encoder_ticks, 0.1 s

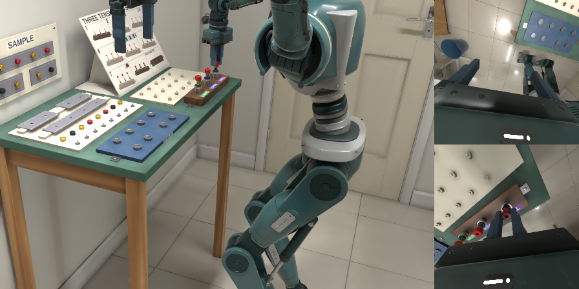R joints 107 62 -111 119 -86 81 -101, 392 -263 947, 0 0 -100, -41 -91 0, 19. L joints 10 130 1 94 130 -98 4, 333 464 1205, 0 0 -100, 0 -100 0, 110. Torso joints 386. Base. Camera -126 1332 1466, 26 -85 -45, -95 -32 5
3267,2758,782,3405,1068,2967,903,19,2157,3524,2058,3115,3530,936,2089,110,386,0,0,2048

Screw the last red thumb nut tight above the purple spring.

3258,2759,793,3406,1064,2973,1234,13,2157,3524,2058,3115,3530,936,2089,110,386,0,0,2048
